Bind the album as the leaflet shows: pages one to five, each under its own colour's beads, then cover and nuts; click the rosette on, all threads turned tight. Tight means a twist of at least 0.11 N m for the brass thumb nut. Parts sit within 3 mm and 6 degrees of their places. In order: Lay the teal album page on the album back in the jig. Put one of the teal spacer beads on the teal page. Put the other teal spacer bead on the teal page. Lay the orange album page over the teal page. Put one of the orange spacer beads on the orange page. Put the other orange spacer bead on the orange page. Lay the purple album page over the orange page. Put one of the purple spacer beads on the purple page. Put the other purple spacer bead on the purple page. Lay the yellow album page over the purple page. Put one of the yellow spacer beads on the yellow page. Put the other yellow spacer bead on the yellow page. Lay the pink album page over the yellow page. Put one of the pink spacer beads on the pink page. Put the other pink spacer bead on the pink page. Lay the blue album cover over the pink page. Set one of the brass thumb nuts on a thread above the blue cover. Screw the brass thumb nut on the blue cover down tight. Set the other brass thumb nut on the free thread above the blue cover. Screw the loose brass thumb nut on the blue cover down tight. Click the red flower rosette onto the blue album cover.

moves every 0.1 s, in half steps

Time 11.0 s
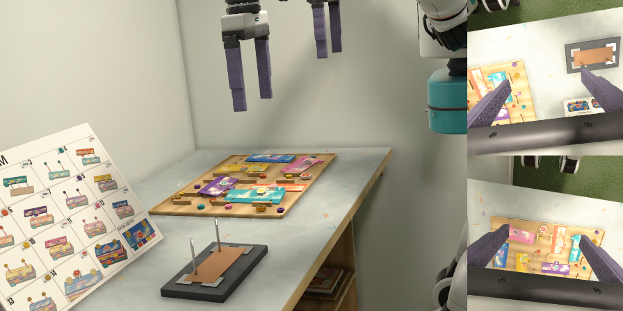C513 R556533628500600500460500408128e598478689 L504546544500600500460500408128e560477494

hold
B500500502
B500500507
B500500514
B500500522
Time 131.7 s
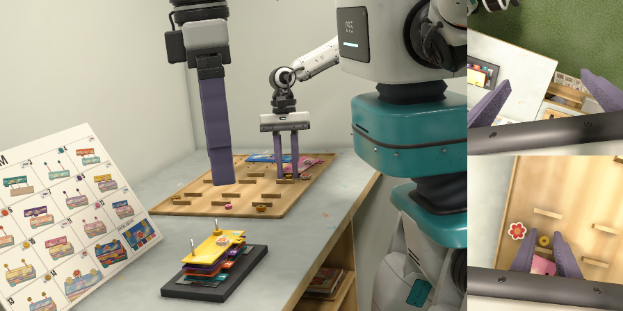C513 R523614640495598482404500527030e595521666 L490546426500600500509500400128e563477408

hold
hold
R500496498e504506498
R497474492e508510497
R492454479
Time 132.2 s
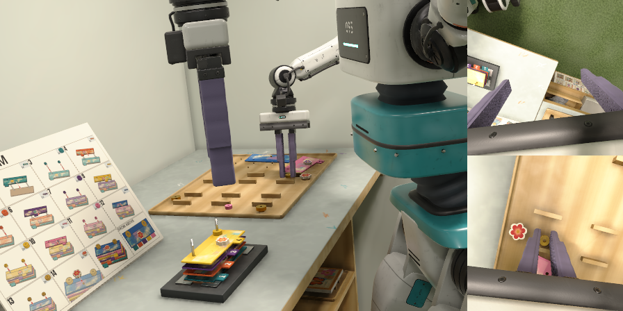C513 R522611640495598482404500527017e596522666 L490546426500600500509500400128e563477408

R482454450
R474466422
R467476407
R465484403
R465486403
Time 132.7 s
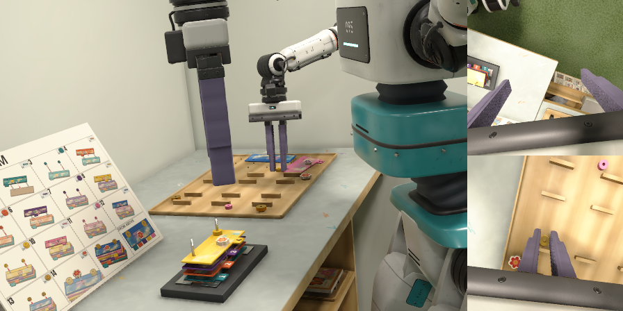C513 R515602619495598483404500527017e581520670 L490546426500600500509500400128e563477408

R465486403
R463486403
R465486403
R465486403e378482473
R463484403e379478459
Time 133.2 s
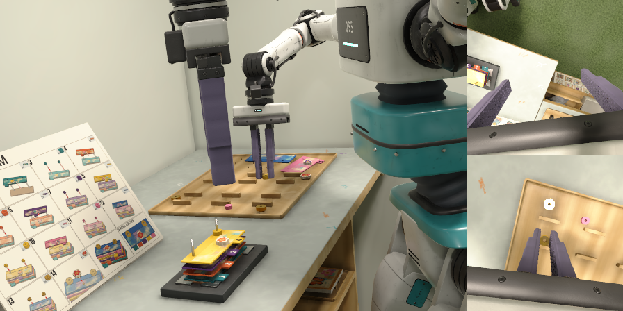C513 R505598592495598483404500527017e547517667 L490546426500600500509500400128e563477408

R463486401e380476449
R465486403e390480440
R465484403e399480430
R465484403
R465486401
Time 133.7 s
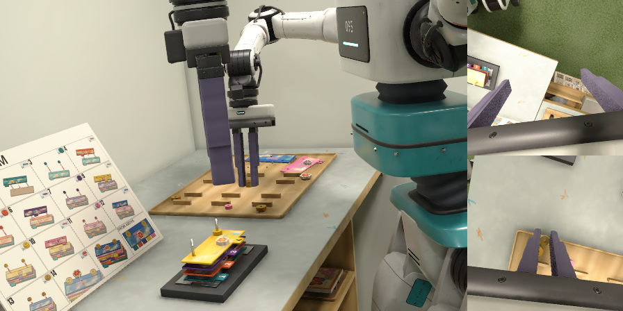C513 R495594565495598482404500528017e517511648 L490545426500600500509500400128e563477408

R465488401
R463486403
R465486403e447492410
R465486403e455490408
R465484403e463492409
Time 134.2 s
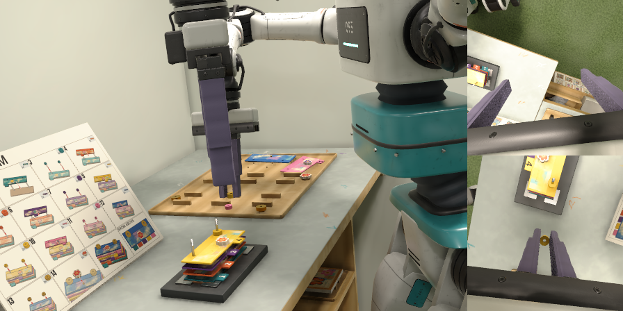C513 R486591538496598482404501527017e499509623 L490546426500600500509500400128e563477408

R465484403
R463486403
R463486405
R465486403
R465488403
